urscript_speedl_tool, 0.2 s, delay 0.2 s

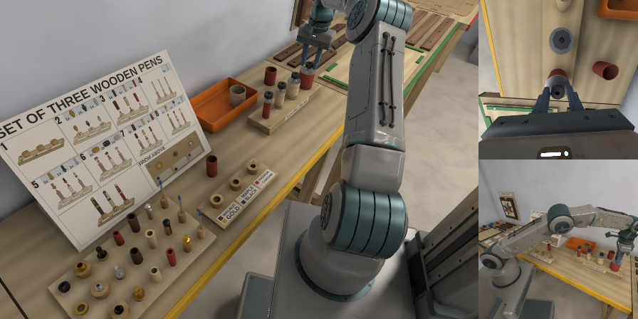R 268 516 942, 0 100 0, -86 0 50, 33. Base. Camera 1495, 4 73 68, 100 -5 0

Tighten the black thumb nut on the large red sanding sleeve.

speedl(in_tool([-0.004, -0.003, 0.001, 0.00, 0.00, -0.12]), a=5)
rq_move(255)
set_base([0.000, 0.000, 0.00])
